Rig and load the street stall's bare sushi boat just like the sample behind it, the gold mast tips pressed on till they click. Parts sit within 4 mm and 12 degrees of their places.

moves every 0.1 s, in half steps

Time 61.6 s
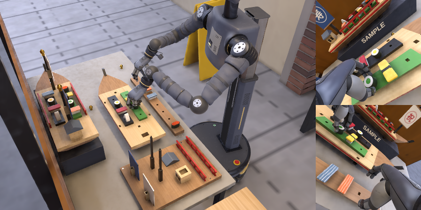C542 R473779625500600500412500452068t515505625i524588626m507588625r490540566l479539560e529753707 L466779561500600500587500549029t515476625i524432626m506431625r490457556l478458551e549744520

R507502488 Lt501494499i499503499m500503499
R517508468 Lt500499500i500501500m500501500
R530516445 Lt500502500i500498500m500498500
R542522426 Lt500503500i500497500m500497500
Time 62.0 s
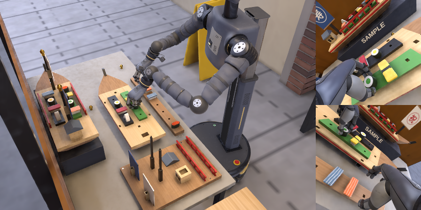C542 R476780621500600500412500452068t515505625i524588626m507588625r490540566l479539560e529756702 L466779561500600500587500549031t515477625i524431626m506431625r490457556l478458551e549744520

R547524417 Lt500504500i500496500m500496500
R545524419 Lt500504500i500495500m500496500r500501502l500501501
R539524434e503520447 L500486500t500502500r500502506l501502505
R526526457 L500466500i500498500r500501504l500501504
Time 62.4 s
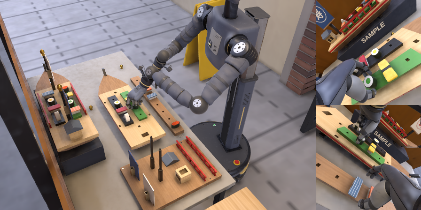C542 R486785603500600500412500452068t515505625i524588626m507588625r490540566l479539560e529763688 L466779561500600500587500549040t515481625i524426626m506426625r490458557l478459551e549744520

R512520479 L507452498r500501503l501502504
R506510492 L522450492r500501505l500501504
L545462482t500507500i500493500m500493500l501501504
L571484471t501509500i500491500m500491500r500500504e541502451
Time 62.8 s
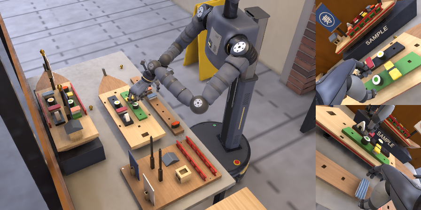C542 R488789599500600500412500452068t515505625i524588626m507588625r490540566l479539560e530764686 L471769559500600500587500549043t514482625i524424626m506424626r490460564l479461558e550742517

L588504465
L596518461r500500501l500500501
L599528461
L599532461
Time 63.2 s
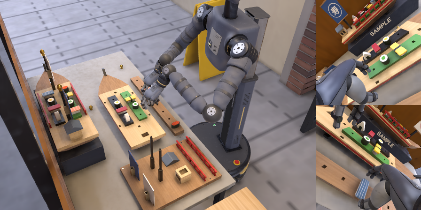C542 R488789599500600500412500452068t515505625i524588626m507588625r490540566l479539560e530764686 L491772550500600500587500549058t515490625i524417626m506417625r490460566l479461559e566745504

L598534462
L596536461e596488448
L592540463e596478451
L584544467
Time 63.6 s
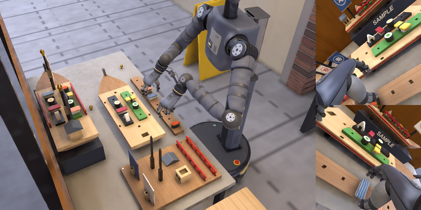C542 R488789599500600500412500452068t515505625i524588626m507588625r490540566l479539560e530764686 L512780542500600500587500549058t515490625i524416626m506416625r490460566l479461559e587743493

L565544475
L539542485
L518532494
hold
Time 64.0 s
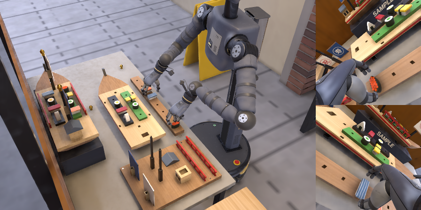C542 R488789599500600500412500452068t515505625i524588626m507588625r490540566l479539560e530764686 L522788538500600500587500549058t515490625i524416626m506416625r490460566l479461559e598741489

hold
hold
hold
R500510500
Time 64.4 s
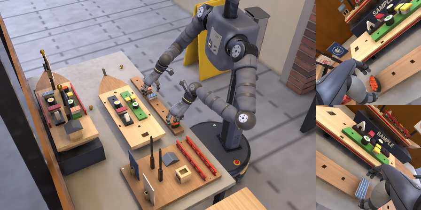C542 R488789599500600500412500452068t515505625i524588626m507588625r490540566l479539560e530764686 L522788538500600500587500549058t515490625i524416626m506416625r490460566l479461559e598741489

R501522498
R503524500
R501518498 L500500500
R500512500
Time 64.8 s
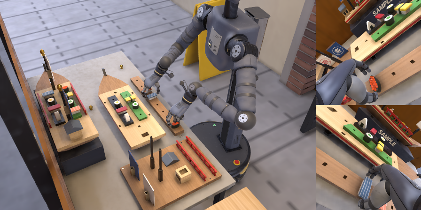C542 R488793599500600500412500452068t515505625i524588626m507588625r490540566l479539560e532765686 L522788538500600500587500549058t515490625i524416626m506416625r490460566l479461559e598741489

hold
hold
Rt500503500i500497500m500496500
Ri500496500m500495500
Rt500503500m500495500
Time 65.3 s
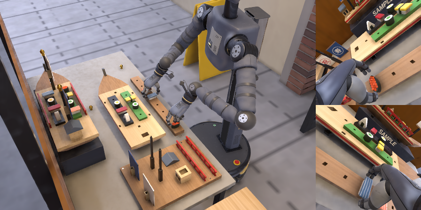C542 R488794599500600500412500452066t515506625i524587626m507587625r490540566l479539560e532765686 L522789538500600500587500549058t515490625i524416626m506416625r490460566l479461559e598741489

Rt500503500i500496500m500495500
Rt500503500i500496500m500495500
Rt500499500i500496500m499500500
Ri500500499m500499500
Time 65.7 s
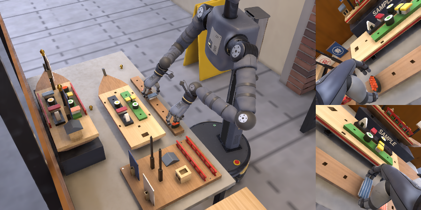C542 R488794599500600500412500452060t515508625i524582626m507582625r490540566l479539560e532765686 L522789538500600500587500549058t515490625i524416626m506416625r490460566l479461559e598741489

Rt500507500i500498500m500496500r500500499l500500499
Rt501514499i499494499m500493498r500500497l500500497
Rt501518498i499491499m500491498l501500497
R500498500r500500497
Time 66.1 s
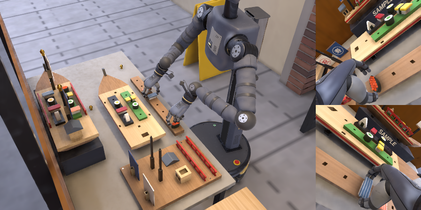C542 R488794599500600500412500452057t515509625i523582625m506581625r490540564l479539557e532765686 L522789538500600500587500549058t515490625i524416626m506416625r490460566l479461559e598741489

R500482500t501518498i500491499m500490498r500500497l501501497
R500462500
R493440499r500500497
R482426496r500500497l500500498
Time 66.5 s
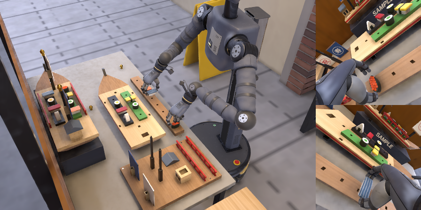C542 R488786599500600500412500452057t515509624i524581625m507581625r490540560l479540554e529764685 L522789538500600500587500549058t515490625i524416626m506416625r490460566l479461559e598741489

R459430491
R435444485
R414460476r500501498l500501498
R402472467
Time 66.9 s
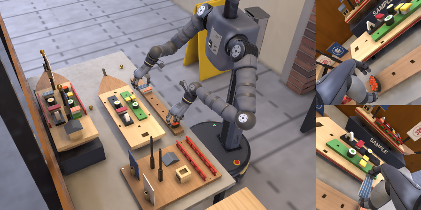C542 R472773595500600500412501452057t515509624i524581625m507581625r491540558l479540552e519758677 L522789538500600500587500549058t515490625i524416626m506416625r490460566l479461559e598741489

R397478460e450460451
R396482457r499501499l500501499e452456448
R396486457
R399488457
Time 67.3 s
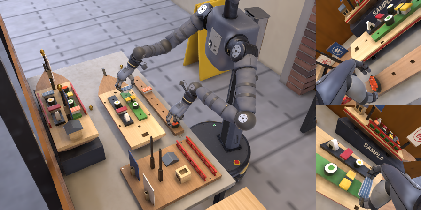C542 R452770587501600501412501452057t515509624i524581625m507581625r490541556l478541551e509749665 L522789538500600500587500549058t515490625i524416626m506416625r490460566l479461559e598741489

R404494458r500502499
R411504461
R437518474
R465528486
